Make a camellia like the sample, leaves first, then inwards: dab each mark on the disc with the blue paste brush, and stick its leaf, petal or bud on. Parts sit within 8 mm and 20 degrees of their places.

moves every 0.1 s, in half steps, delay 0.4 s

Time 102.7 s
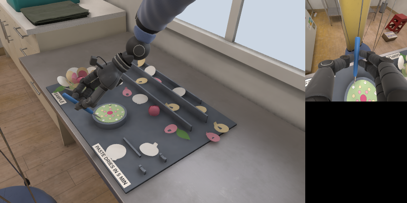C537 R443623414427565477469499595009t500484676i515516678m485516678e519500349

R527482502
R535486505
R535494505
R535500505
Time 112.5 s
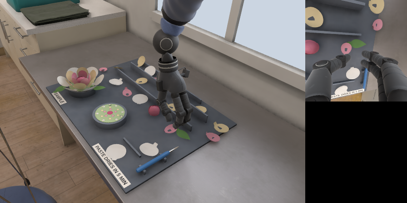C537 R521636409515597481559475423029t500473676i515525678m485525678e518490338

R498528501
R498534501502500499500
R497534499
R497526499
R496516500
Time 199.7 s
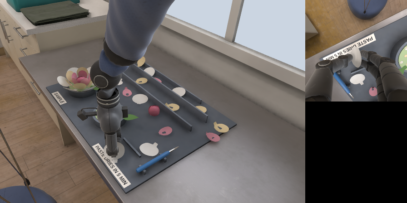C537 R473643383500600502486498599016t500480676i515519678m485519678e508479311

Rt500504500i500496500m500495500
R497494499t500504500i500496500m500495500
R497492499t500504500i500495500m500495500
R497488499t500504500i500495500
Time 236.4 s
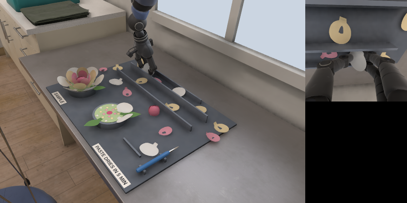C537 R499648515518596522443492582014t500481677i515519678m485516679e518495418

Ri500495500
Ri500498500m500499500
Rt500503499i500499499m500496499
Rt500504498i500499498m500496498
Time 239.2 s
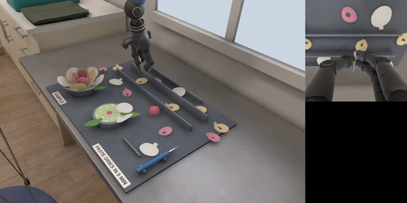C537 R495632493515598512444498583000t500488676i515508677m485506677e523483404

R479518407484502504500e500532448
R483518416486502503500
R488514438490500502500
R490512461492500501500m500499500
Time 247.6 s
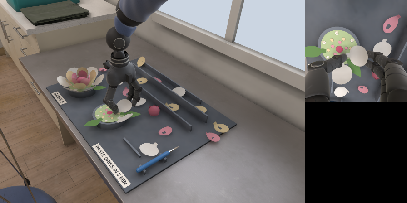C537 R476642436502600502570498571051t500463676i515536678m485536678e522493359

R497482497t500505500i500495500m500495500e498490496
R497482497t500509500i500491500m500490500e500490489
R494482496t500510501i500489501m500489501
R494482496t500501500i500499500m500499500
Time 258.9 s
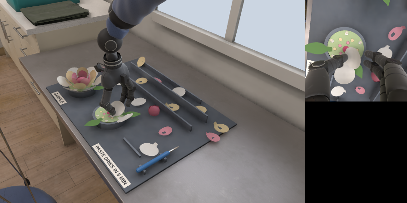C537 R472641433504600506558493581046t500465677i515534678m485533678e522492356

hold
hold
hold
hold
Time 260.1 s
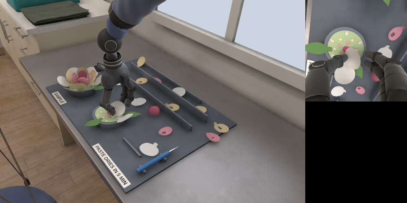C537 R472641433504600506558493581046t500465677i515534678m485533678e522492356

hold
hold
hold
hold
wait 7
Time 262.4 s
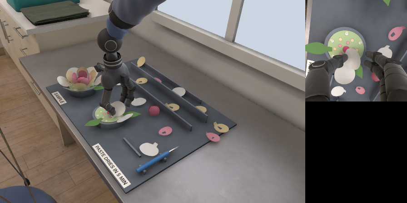C537 R472641433504600506558493581046t500465677i515534678m485533678e522492356

hold
hold
Rt500500499
hold
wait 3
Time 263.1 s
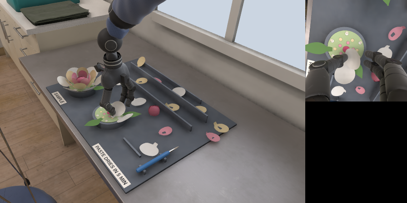C537 R472641433504600505558493581046t500465677i515534678m485533678e522492356

hold
hold
R494498496t500500501i500499500m500498500
R493498492t500501500
R492498490t500504499i500497499m500496499
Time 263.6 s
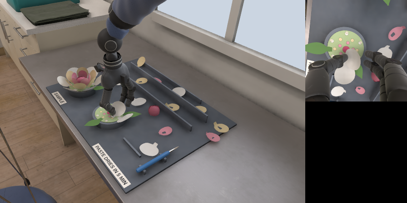C537 R472641433504600506558493581046t500465676i515534678m485533678e522492356

R492498490t500504499
R491498493t500504499i500497499m500497499
R491498493t500502500i500498500
R493498492t500501501i500499501m500498501
R493496494t500508501i500491501m500491501
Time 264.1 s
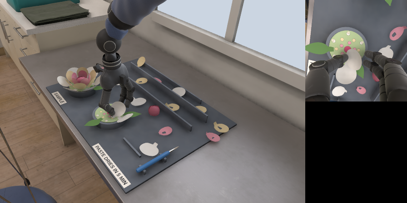C537 R471641432504600506558493581043t500467676i515532678m485531678e522492355

R494490496t500509501i500490501m500491501
R494484496t500504500i500490500m500495500
R494482496t500504500i500495500m500496500
R494482496i500499500
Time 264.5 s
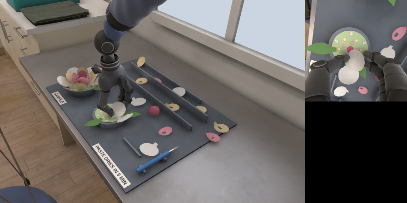C537 R470641431504600506558493581036t500470676i515530677m485528677e521492354

R494484496t500505499i500499499m500496499
R493484494t500504500i500495500m500495500
R493486494t500501500i500499500m500499500
R494486496t500502499i500498499m500498499
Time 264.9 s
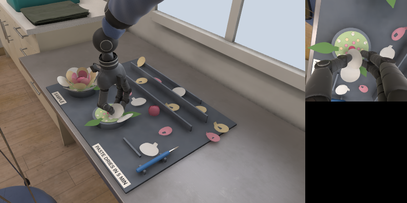C537 R469639430504600506558493581020t500477676i515520678m485521678e521492352

R494486496t500504500i500496500m500496500
R494486496t500503501
R494490496t500503501i500497501m500496501
Rt500504500i500496500m500495500
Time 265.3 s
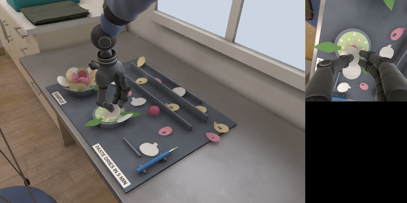C537 R469636429504600506558493581012t500482676i515517678m485516678e521490350

R497496497t500505500i500495500m500495500
Rt500505500i500495500m500495500
R497494499t500504500i500495500
R497492499t500502499i500498499m500498499
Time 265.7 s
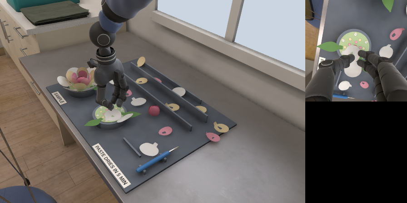C537 R468634428504600506558493581006t500485677i515514678m485513678e521490349

R497488499t500504498i500497498m500496498
R498484501t500504498i500497499m500495498
R498480501m500496499
R497478499t500501500i500499500m500498500
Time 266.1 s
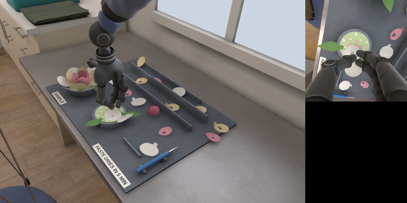C537 R468634428504600506558493581000t500491676i515509678m485508678e521489349

R496484500
R496492500
hold
hold
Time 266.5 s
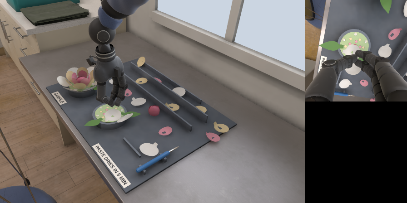C537 R468631428504600506558493581000t500492675i515506677m485505677e521488348

R497500499498484501500i500501500m500500499e500494500
R496504500497468499500t500499500i500502500m500502500
R496508500497454499500t500489501i500511501m500512501
R497512497496444502500t500495501i500505501m500506501
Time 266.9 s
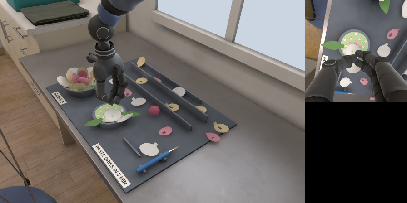C537 R468629427504600506558493581000t500492676i515506677m485506678e521488347

R497512497496446502500t500489500i500511500m500512500
R497512497498454501500t500497500i500503500m500503500
R497510497498464501500t500489500i500510500m500511500e500498506
R497506497498474501500t500484500i500516500m500516500
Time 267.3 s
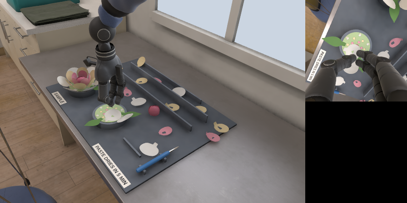C537 R468631427503600505541494591000t500489676i515510677m485509678e521488349

R496502500500486500500t500483500i500517500m500517500
R496500500500494500500
hold
hold
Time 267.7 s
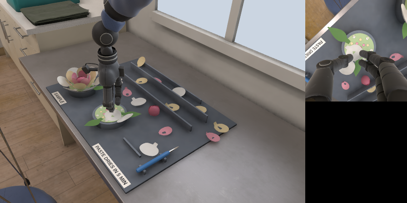C537 R467634427500600503505497600020t500478677i515520678m485520678e521488350

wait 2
R499506498
R499516498
R499522498
R498522501
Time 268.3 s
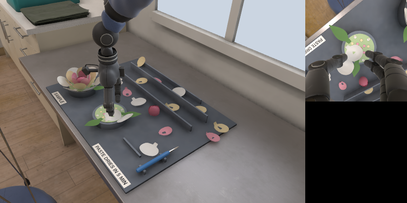C537 R467635427500600503500497600049t500463677i515535678m485535678e521488350

R496518500
R497514499
R498508501
R498504501
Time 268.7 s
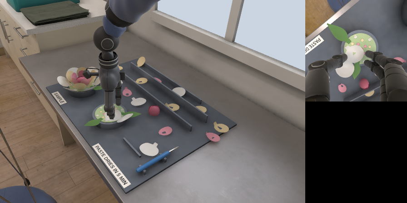C537 R468639427500600503500497600049t500463677i515535678m485535678e521490351

hold
Rt500505500i500496500m500495500
Rt500501500i500495500m500494500
hold
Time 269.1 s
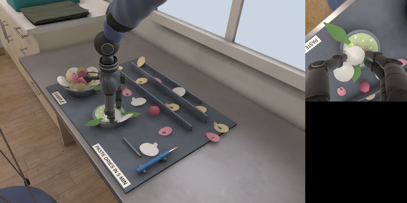C537 R467642427500600503500497600049t500463677i515535678m485535678e521491353

Ri500495500m500495500
Ri500495500
Rt500504499i500499500m500498499
Rt500505499i500500499m500498499
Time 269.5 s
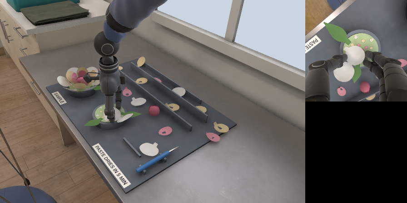C537 R468642427500600503500497600045t500464677i515531678m485531678e521492353

hold
Rt500505499
R498496501
R498492501
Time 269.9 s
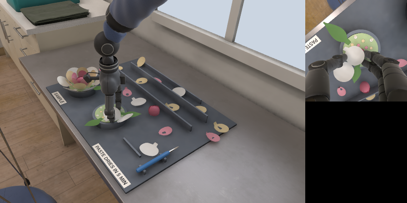C537 R468642427500600503500497600041t500464677i515528678m485527678e521492353

R496488502
R496484502
R496476502
R499474503
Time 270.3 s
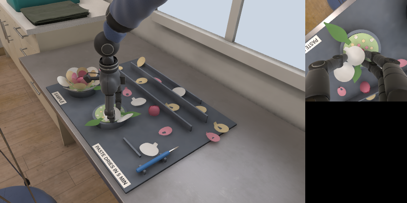C537 R468642426500600503500497600040t500464677i515528677m485526678e521492353

hold
R496494502
hold
R498498501
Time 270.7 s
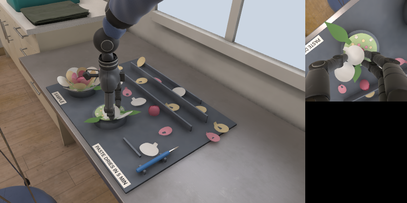C537 R467639426500600503500497600039t500465676i515528677m485526677e521490351

hold
hold
hold
hold
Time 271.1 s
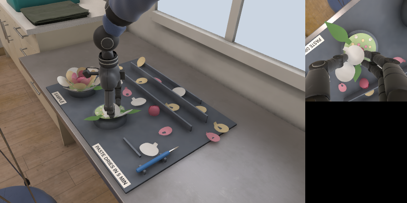C537 R468637427500600503500497600039t500465676i515528677m485526677e521490351

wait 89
R497500499
R497504499
R497508499
R497510499
R498512501
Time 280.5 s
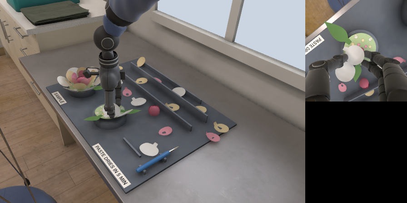C537 R468637427500600503500497600039t500465676i515528677m485526677e521490351

R498510501
R498506501
R498504501
hold
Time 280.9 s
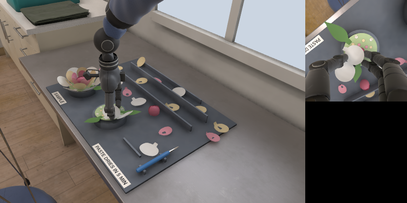C537 R468639426500600503500497600039t500466676i515528677m485526677e521491351

hold
Rt500502500i500502501m500502500
R497498499t500499500i500505501m500506500
Rt500498500i500507501m500509501
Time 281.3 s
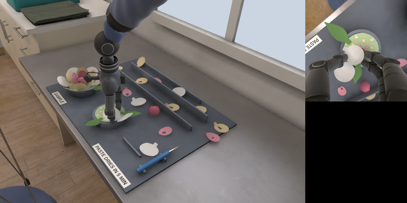C537 R468642426500600503500497600039t500465676i515528677m485526677e521492352

Rt500498500
hold
Rm500503500
Ri500501500
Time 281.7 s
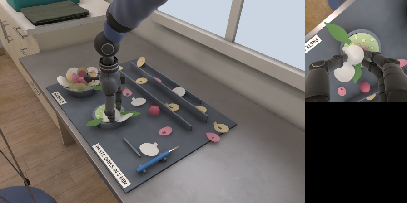C537 R468642426500600503500497600040t500465677i515529677m485527678e521492352

Rm500501500
R497492499
R498488501
hold
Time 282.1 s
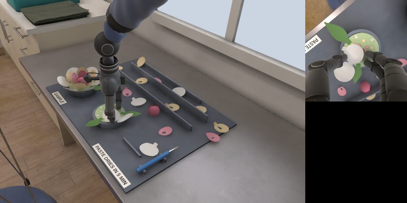C537 R468642426500600503500497600049t500463677i515535678m485535678e521492352

hold
hold
R497490499
R497484499
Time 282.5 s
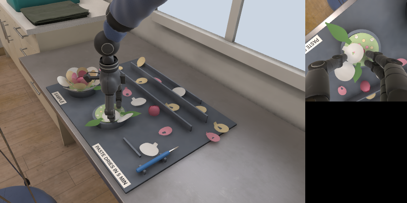C537 R468641426500600503500497600050t500463677i515535678m485536678e521491351

R496474500
R496466500500496500500
R497470499499476498500
R497482499499454498500e499488498
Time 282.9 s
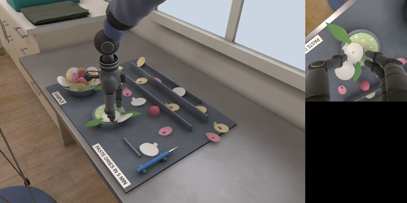C537 R468640426500600503500497600050t500463677i515535678m485536678e521491351

R497490497497436497500
R495492498497426497500t500499500i500501500m500501500
R494494496497424497500
R494494496497424499500
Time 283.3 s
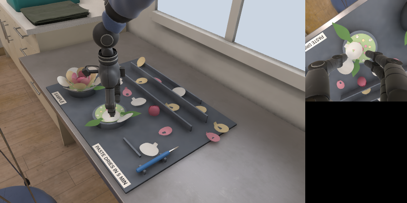C537 R468634426500600503488497599050t500463677i515535678m485536678e521489348

R496494495497424499500e503492497
R496494495499422498500t500499500i500501500
R495496498499422498500
R494496496497424499500e500496506
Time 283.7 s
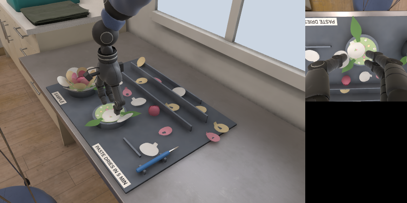C537 R467633425500600502439499580051t500463677i515536678m485536678e521488350

R497496497497424499500
R497496497497424499500t500499500i500501500m500501500
R496496495497424499500e501496502
R494496496498424501500
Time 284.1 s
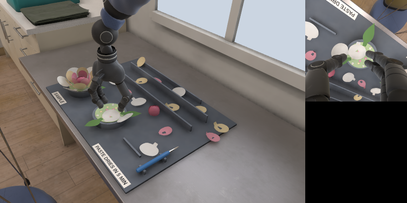C537 R467633425500600501406499534052t500462677i515537678m485536678e522487350

R495496498498422501500
R497498497498422501500i500501500m500501500e502494504
R497498497498424501500
R497498497498424501500
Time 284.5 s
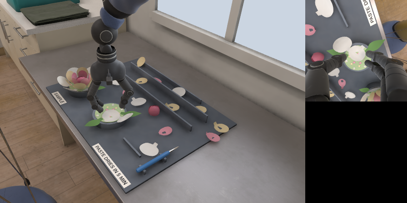C537 R467632424500600499402500479053t500461677i515537678m485537678e522486352

R494498496498424501500
R494498496498426501500t500499500i500501500m500501500
R496498495498432501500
R496498495498440501500e497508488
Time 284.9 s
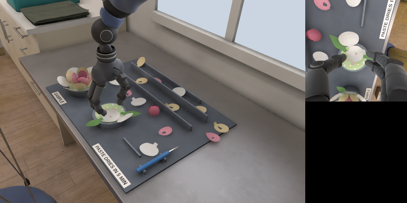C537 R466633423499600498429498430054t500461677i515538678m485538678e522486354

R495500498500456500500
R496500500500470500500
R497498499500482500500
R497498499
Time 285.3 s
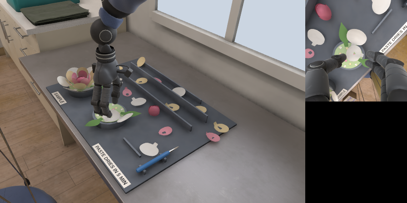C537 R466633422500600496474496403055t500460677i515539678m485538678e523486355

hold
R497498499500500500500
hold
hold
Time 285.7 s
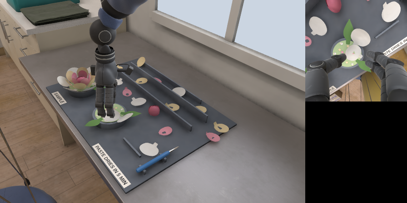C537 R466633422500600496494496400056t500460677i515539678m485538678e522487355

R508502520492502501500
R519506542482506503500
R527508556477508503500
R526508552479506502500
R515508533485504500500
R505508513491502499500
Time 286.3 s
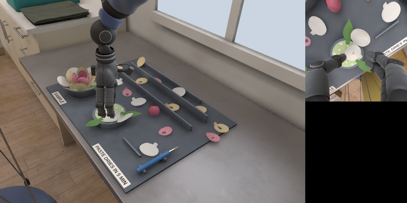C537 R466634423500600494494494400056t500460677i515539678m485539678e523488357

R498512501e499506520
R497518499e499508509
R497516499e500506504
R497508499
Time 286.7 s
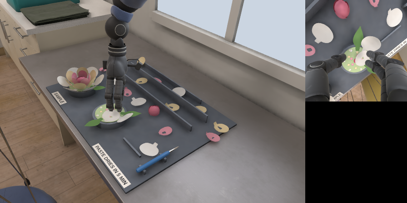C537 R472636433497598480490480403056t500460677i515539678m485539678e524490377

R495500498
R494498496
R493498494
R495496493
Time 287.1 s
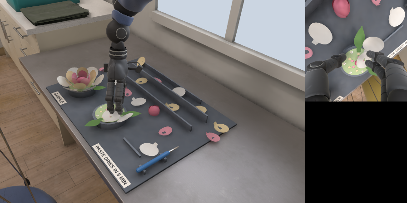C537 R472640433497598479489479403056t500460677i515539678m485539678e524491380

R496494495
R497488497
R493474492504500498500
R486462482508498499500
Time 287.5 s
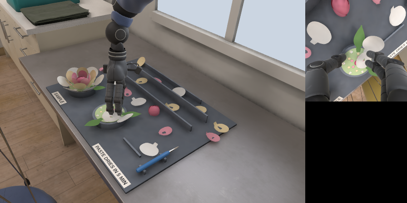C537 R471640432497598479489479403056t500460677i515539678m485539678e524492380

R474472463514494498500
R469492450521492498500
R474502457519494499500
R485502474515496500500
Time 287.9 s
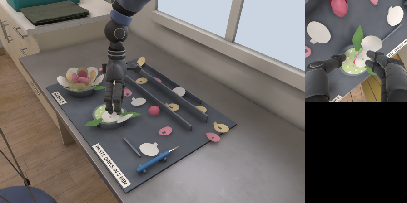C537 R471638431498598480489480403056t500460677i515539678m485539678e524490378

R492502490509498501500
R495504498
R496502502502500499500
hold
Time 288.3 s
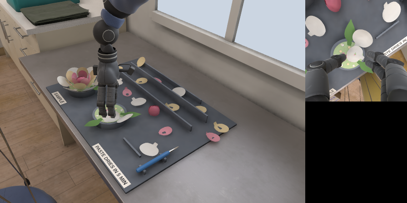C537 R466635423499600492493492401056t500460677i515539678m485539678e523489360

hold
hold
hold
R497508499
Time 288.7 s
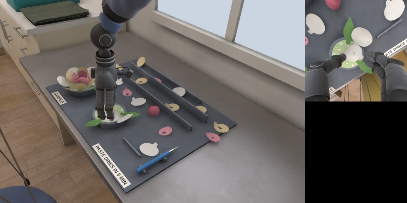C537 R465636422499600496494496400056t500460677i515539678m485539678e522489355

R497520497
R497520497499498498500
R497514499
R497508499500500500500e500500504
